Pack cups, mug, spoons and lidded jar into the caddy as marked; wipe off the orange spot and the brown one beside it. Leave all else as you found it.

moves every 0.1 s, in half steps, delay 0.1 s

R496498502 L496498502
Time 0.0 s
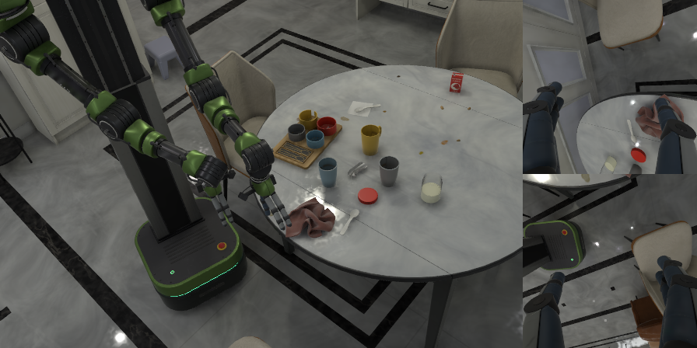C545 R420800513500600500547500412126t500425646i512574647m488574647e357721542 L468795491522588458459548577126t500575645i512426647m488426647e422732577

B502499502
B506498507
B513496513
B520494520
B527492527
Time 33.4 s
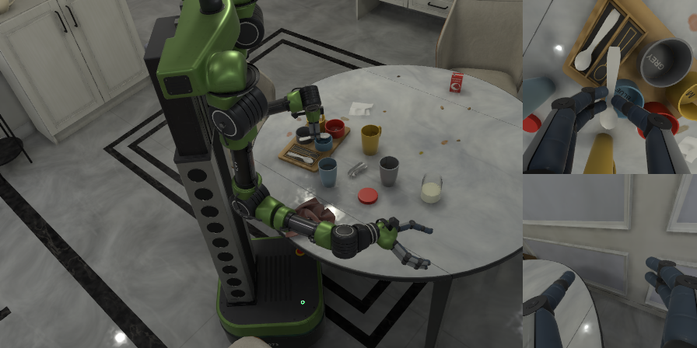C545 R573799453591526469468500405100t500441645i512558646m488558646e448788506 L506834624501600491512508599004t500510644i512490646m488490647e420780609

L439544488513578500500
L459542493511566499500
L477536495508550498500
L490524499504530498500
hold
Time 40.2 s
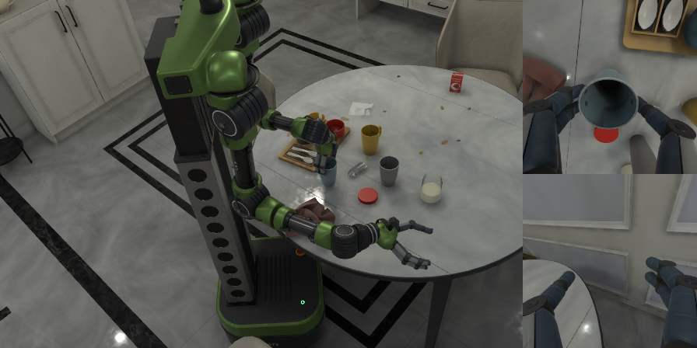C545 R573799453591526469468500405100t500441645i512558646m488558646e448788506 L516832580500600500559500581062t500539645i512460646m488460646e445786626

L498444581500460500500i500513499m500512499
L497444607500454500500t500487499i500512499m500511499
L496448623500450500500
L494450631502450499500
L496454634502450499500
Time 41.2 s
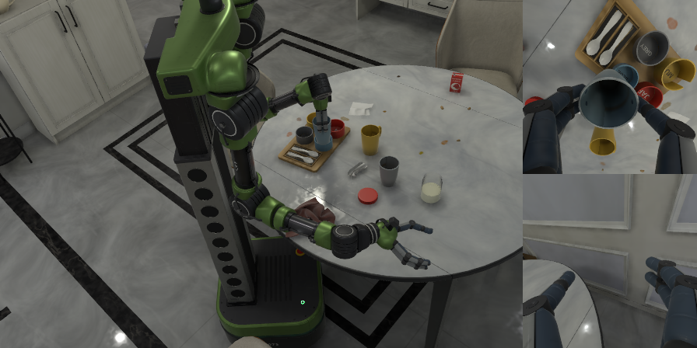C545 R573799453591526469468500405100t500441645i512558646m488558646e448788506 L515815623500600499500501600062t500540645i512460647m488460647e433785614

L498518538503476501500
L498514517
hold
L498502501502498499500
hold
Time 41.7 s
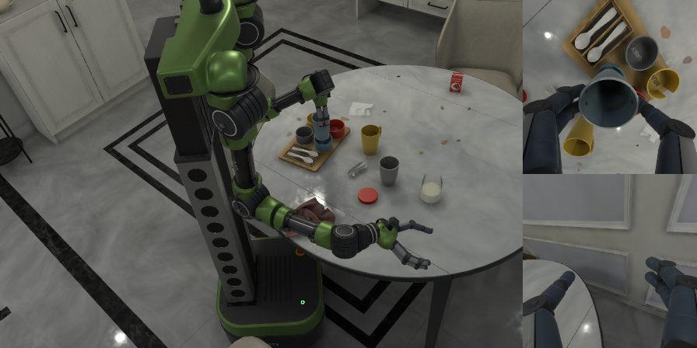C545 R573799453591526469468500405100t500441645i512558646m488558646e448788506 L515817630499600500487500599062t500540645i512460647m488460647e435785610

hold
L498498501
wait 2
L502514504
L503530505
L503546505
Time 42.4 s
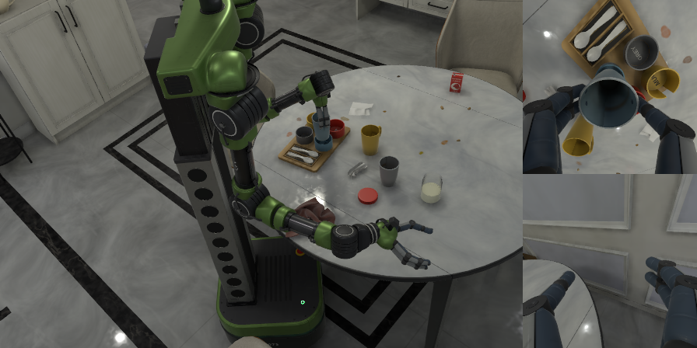C545 R573799453591526469468500405100t500441645i512558646m488558646e448788506 L515818630500600500486500599062t500540645i512460647m488460647e435785610

L499550503
L498548501
L498540501
L498532501
L498524501t500490499i500509499m500508499
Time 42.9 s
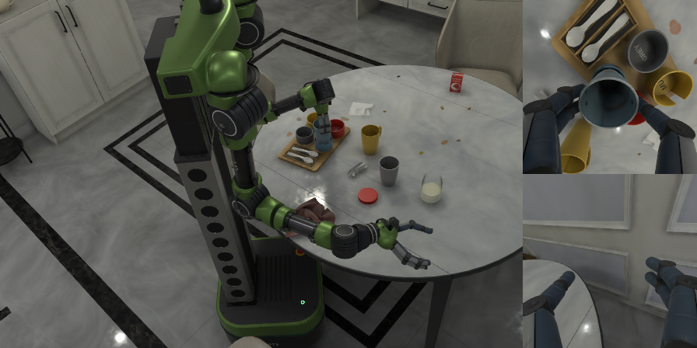C545 R573799453591526469468500405100t500441645i512558646m488558646e448788506 L516828631500600500486500599062t500540645i512460647m488460647e433785610

Lt500496500i500503500m500503500
Lt500501500i500499500m500499500
Lt500502500i500498500m500498500
Lt500503500i500497500m500497500
Lt500504500i500496500m500496500
Lt500509500i500492500m500492500
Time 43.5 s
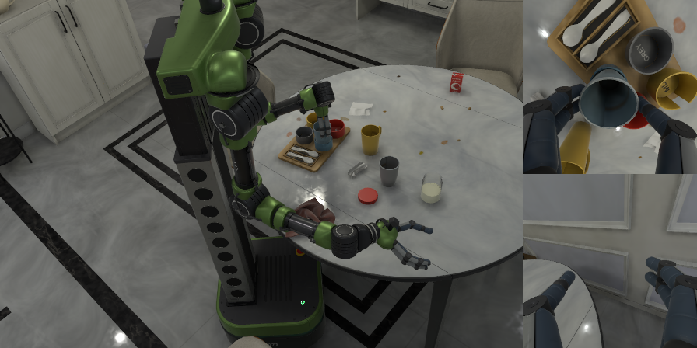C545 R573799453591526469468500405100t500441645i512558646m488558646e448788506 L516830631500600500486500599067t500542645i512458647m488458647e433784610

Lt500507500i500494500
hold
hold
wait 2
L499478498
L502458499t500504500i500496500m500496500
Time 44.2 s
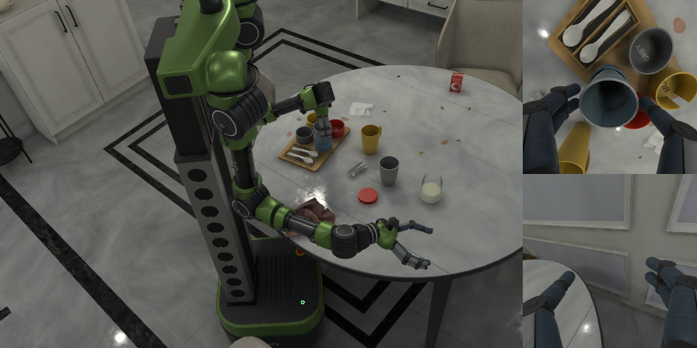C545 R573799453591526469468500405100t500441645i512558646m488558646e448788506 L516830631500600500486500599082t500550645i512451647m488451647e433784610

L512442498500502500500t500505500i500495500
L528444496m500496500
L558460489500504500500
L587478480500504500500
L613490473500506500500
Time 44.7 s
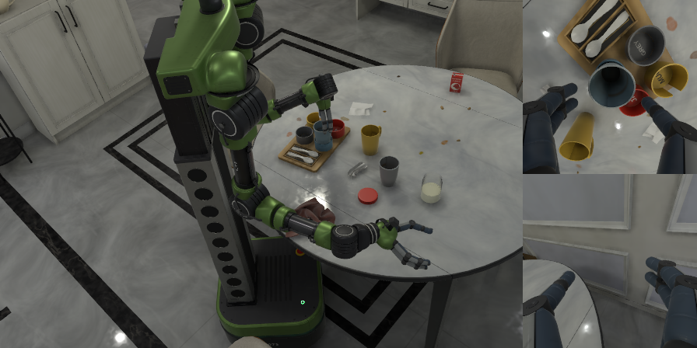C545 R573799453591526469468500405100t500441645i512558646m488558646e448788506 L520821630500600500488500599091t500555645i512447647m488446647e438786610

L626496468500506500500
L629498466500506500500
L628498464500506500500
L624494464499506498500
L613494465499506498500
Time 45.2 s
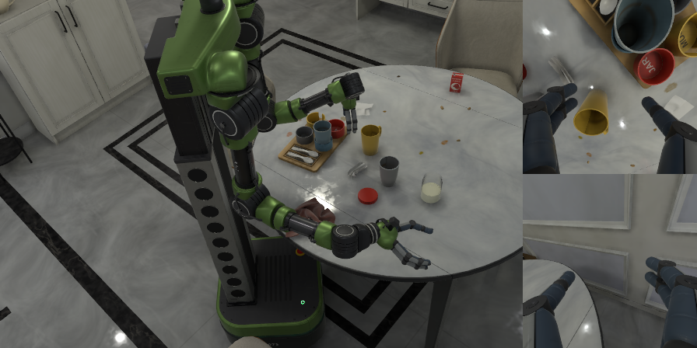C545 R574799453591526469468500405100t500441645i512558646m488558646e448788506 L544820624499600501492499600091t500555645i512447647m488446647e463788610

L588502473
L557510480499504498500
L530512488
hold
hold
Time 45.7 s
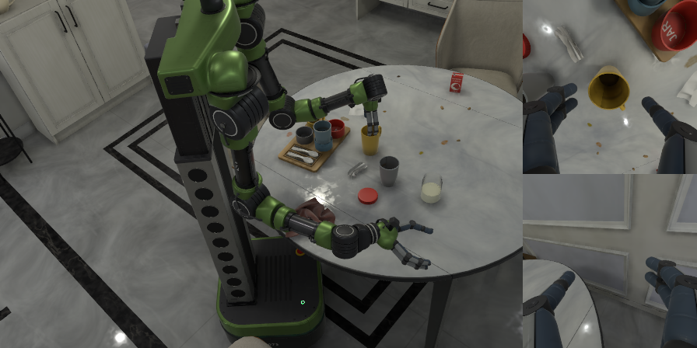C545 R573799453591526469468500405100t500441645i512558646m488558646e448788507 L562821618499600500495500600091t500555645i512447647m488446647e479786609

L498500501
hold
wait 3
L496498502
hold
hold
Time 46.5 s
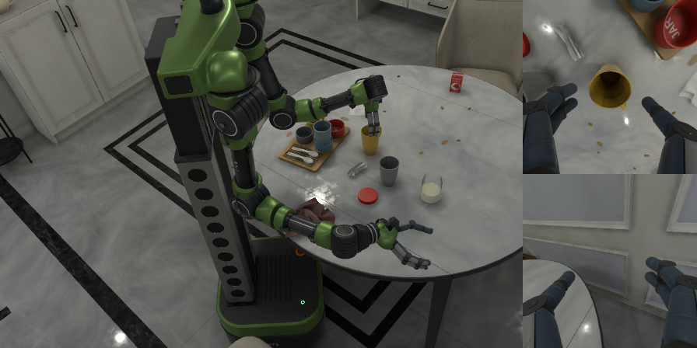C545 R573799453591526469468500405100t500441645i512558646m488558646e448788507 L562822618500600500495500600091t500555645i512447647m488446647e479786609

hold
L498520501
L498540501
L498554501
L498554501500502500500t500496500i500504500m500504500
L498546501t500488500i500511500m500512500
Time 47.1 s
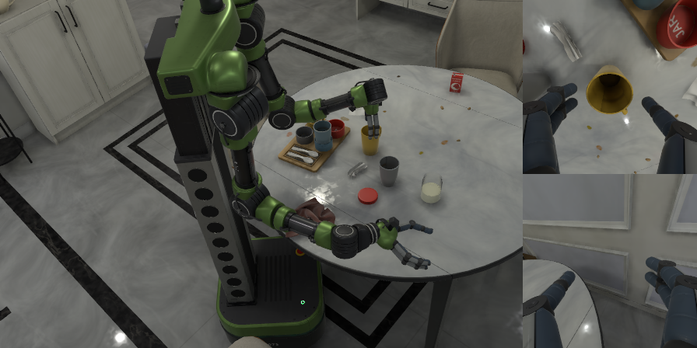C545 R573799453591526469468500405100t500441645i512558646m488558646e448788507 L562826618500600500495500600091t500555645i512447647m488446647e478787609

L497536499t500488500i500512500m500512500
L497520499t500489500i500511500m500512500
L497510499t500493500i500505500m500505500
Lt500483498i500512499m500512499
Lt500473494i500519497m500520497
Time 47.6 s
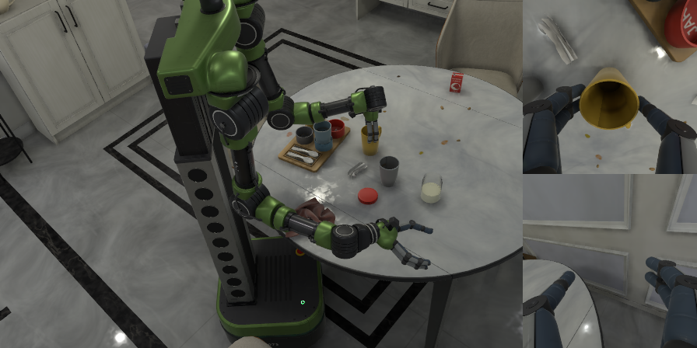C545 R573799453591526469468500405100t500441645i512558646m488558646e448788507 L562833618500600500496500600065t500541645i512459647m488459647e477787609

Lt500475494
Lt500477495i500519497m500520497
L496488502500498500500t500483497i500515498m500516498
L494466506t500485498i500514498m500514498
L480444518500494500500t500486498i500513498m500513498
L459430538500492500500t500487499i500512499
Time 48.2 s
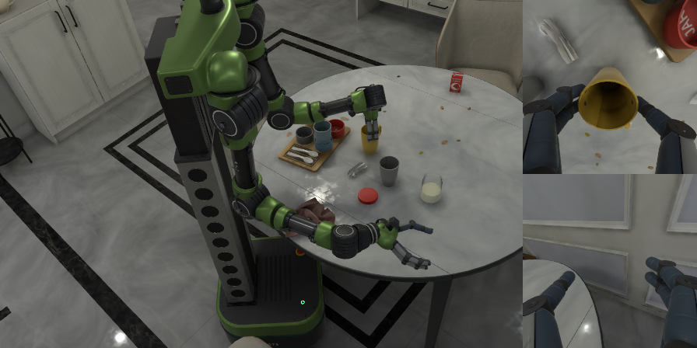C545 R573799453591526469468500405100t500441645i512558646m488558646e448788506 L562831619500600500495500600064t500540645i512459647m488459647e477787609

L435428561500490500500m500513499
L420430578501488502500
L408438587501488502500i500511499m500512499
L403448589501488502500
L400460591501488502500
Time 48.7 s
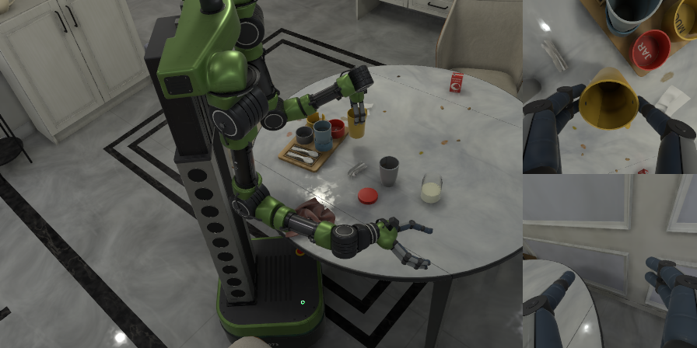C545 R573799453591526469468500405100t500441645i512558646m488558646e448788507 L548817632500600500488500599064t500541645i512460647m488459647e470788611

L396472593501488502500
L393482593501490502500
L391488592502490499500
L390494587502490499500
L391496585502488499500
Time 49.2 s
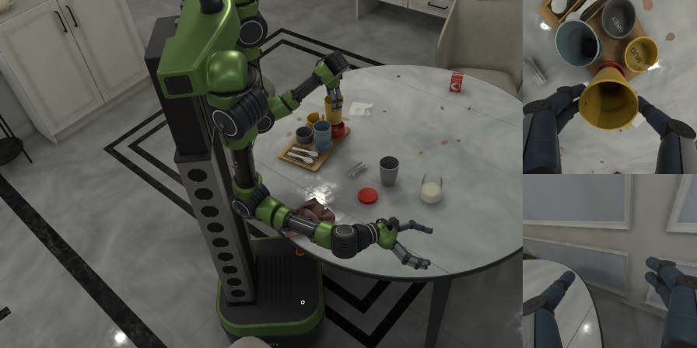C545 R573799453591526469468500405100t500441645i512558646m488558646e448788506 L527812651500600499480501598064t500541645i512460647m488459647e456788610

L405504572501488502500
L427516554501490502500
L454520532
L477516517502496499500
hold
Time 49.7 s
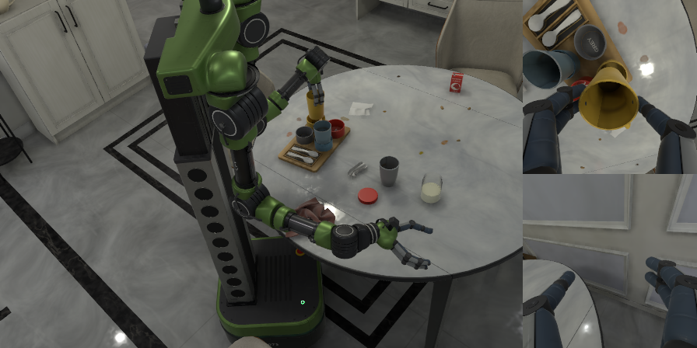C545 R573799453591526469468500405100t500441645i512558646m488558646e448788506 L511814663500600499474501596064t500541645i512460647m488459647e448787603

L496502502
hold
hold
L498516501
L496534502
L496550502
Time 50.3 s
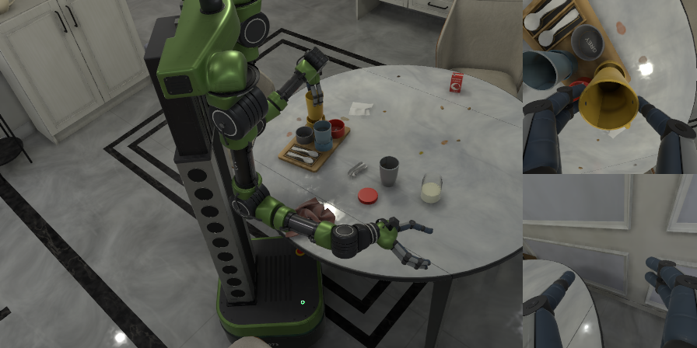C545 R573799453591526469468500405100t500441645i512558646m488558646e448788506 L511815663500600500473500596064t500541645i512460647m488459647e447787602

L496556500
L497554499
L497548499
L498536501
L498526501t500489499i500508499m500509499
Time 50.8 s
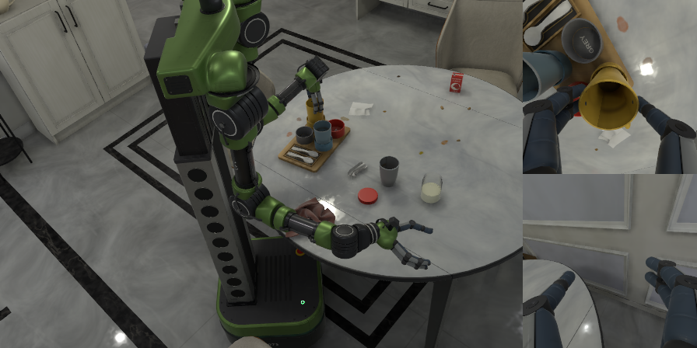C545 R573799453591526469468500405100t500441645i512558646m488558646e448788506 L511826663500600500473500596064t500541645i512460647m488459647e444787601

L498516501500500500500t500496500i500503500m500503500
Lt500501500i500499500m500499500
Lt500502500i500498500m500498500
Lt500503500i500497500m500497500
Lt500504500i500496500m500496500
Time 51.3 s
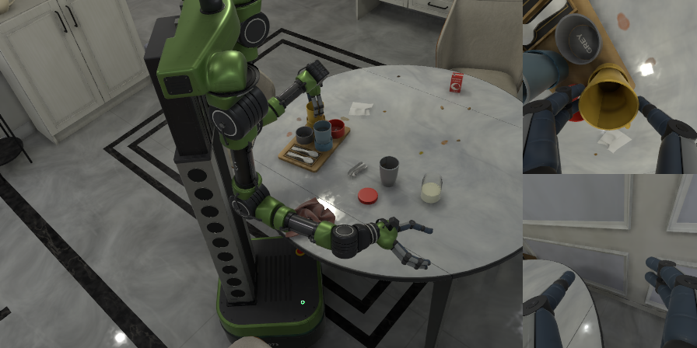C545 R573799453591526469468500405100t500441645i512558646m488558646e448788506 L511829664500600500473500596069t500543645i512458647m488457647e444786600

Lt500509500i500492500m500492500
Lt500507500m500494500
hold
hold
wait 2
L497476499
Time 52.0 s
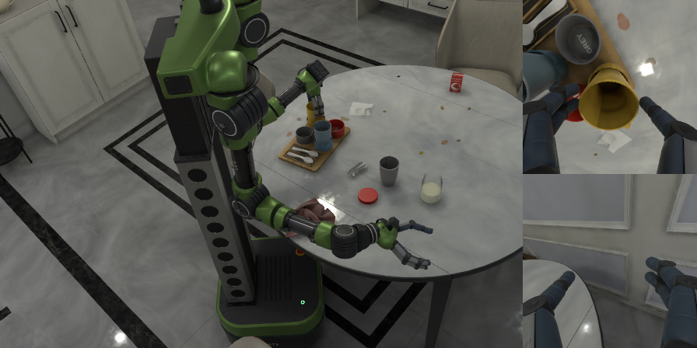C545 R573799453591526469468500405100t500441645i512558646m488558646e448788506 L511829664500600500473500596084t500551645i512450647m488450647e444786600

L499454498500502500500t500503500i500497500m500497500
L503442494500510504500
L510446485499518510500
L523458467498528517500
L536466449498536522500
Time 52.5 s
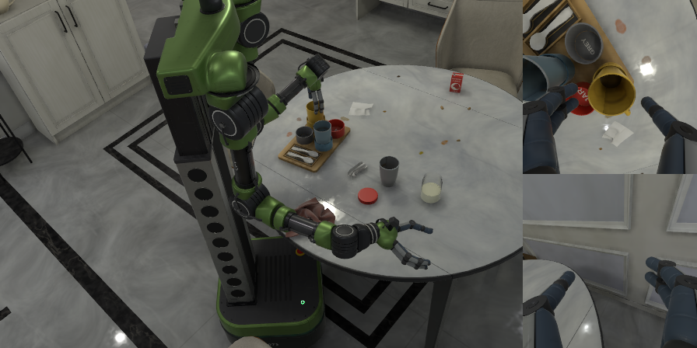C545 R573799453591526469468500405100t500441645i512558646m488558646e448788506 L511821662497600500479499598089t500554645i512447647m488447647e445787602

L549478427499540523500
L558486414499542523500
L564494401499542523500
L568498395501542522500
L572502390501542522500
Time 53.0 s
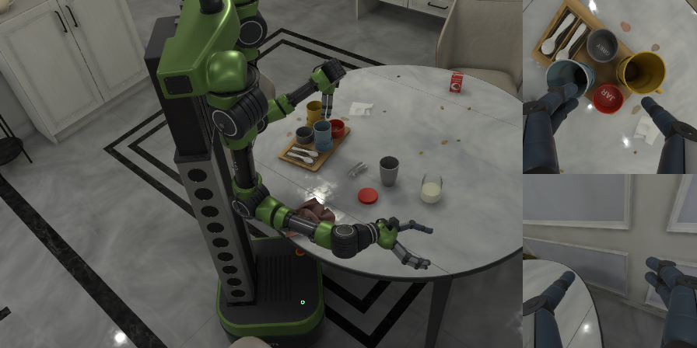C545 R573799453591526469468500405100t500441645i512558646m488558646e448788506 L522817647481598503507498600090t500554645i512447647m488447647e450788608

L573504387503542521500
L575506384503542521500
L576506381505542522500
L578508380505542522500
L578508380507542521500
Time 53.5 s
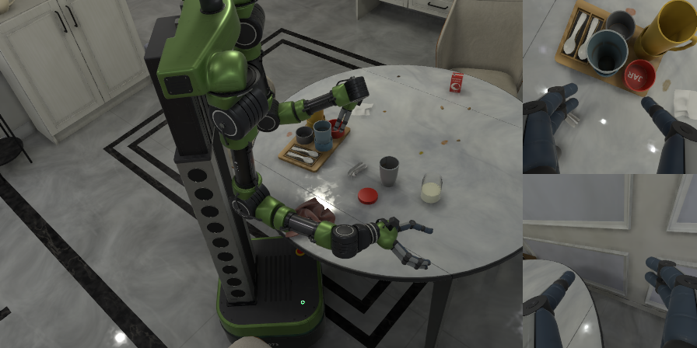C545 R573799453591526469468500405100t500441645i512558646m488558646e448788506 L537818624468593515536498593090t500554645i512447647m488447647e464788610

L576510381509542520500
L576508381510542518500
L575510384510542518500
L574508385511542517500
L571508388513542516500
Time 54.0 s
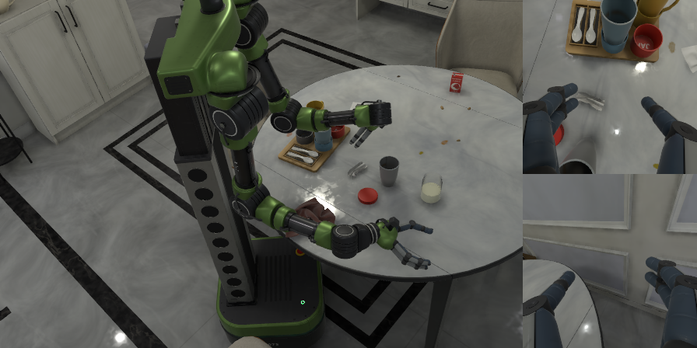C545 R573799453591526469468500405100t500441645i512558646m488558646e448788507 L553820600461586532563499578090t500554645i512447647m488447647e482785602

L570508391515542515500
L566508396515542515500
L562506400516542512500
L553508414516542512500
L541512430515540510500
